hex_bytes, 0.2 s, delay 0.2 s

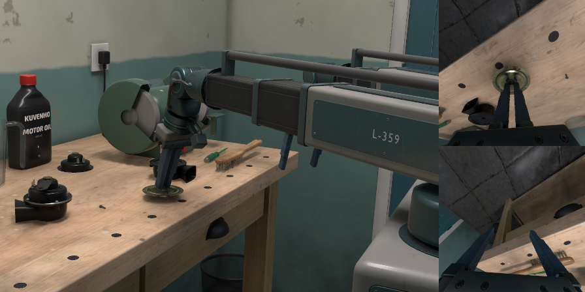R 211 375 1518, -12 95 28, -91 1 -41, 80. L -105 372 1292, -23 94 27, -77 -1 -64, 8. Camera 1289, 1 22 98, 100 -4 0

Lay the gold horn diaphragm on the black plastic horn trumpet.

7AA8026FD8007E280000079A80A6FD7FE7E3800EF7
